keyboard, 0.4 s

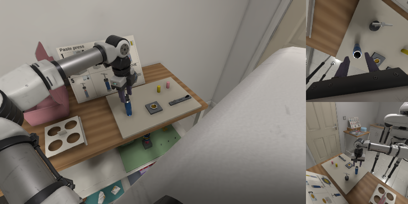R -120 414 482, 0 100 1, 37 -1 93, 46. Camera 1412, 0 68 73, 100 0 0

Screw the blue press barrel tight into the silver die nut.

> a1 f47 w1 j1 x5
